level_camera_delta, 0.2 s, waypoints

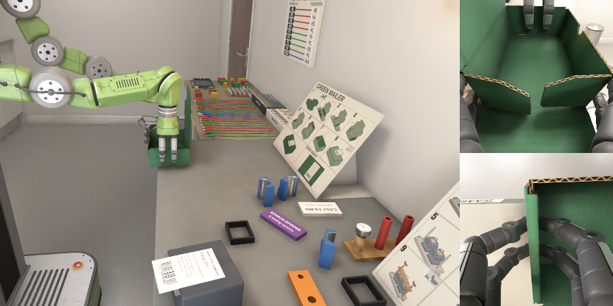R -173 470 962, 0 100 -1, -19 1 98, 3, tips 18 -12 143, 18 8 143, -18 8 143, -18 -11 144. L -205 472 1146, 17 32 -93, -98 0 -18, 126, tips 18 79 143, 18 -81 143, -18 -81 143, -18 80 143. Base. Camera 1353, 3 41 91, 100 -7 0

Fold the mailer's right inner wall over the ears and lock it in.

R500503500500500500497t500503498i500495498m500495498r500506498 L500500500500500500500t501500501i500502501m500500500r500501500 B500500500
